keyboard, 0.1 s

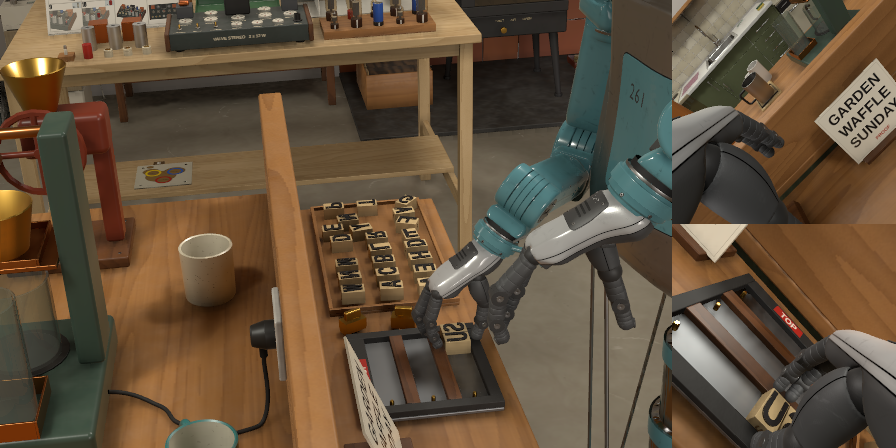R 128 819 1291, 0 100 2, -98 1 -18, 43, tips 15 18 125, 21 76 126, 4 76 125. L 186 541 867, 0 100 0, 100 0 2, 96, tips 15 12 123, 21 -106 124, 4 -106 125. Base. Camera 853, -2 44 90, 100 5 0

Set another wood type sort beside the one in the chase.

R> r1
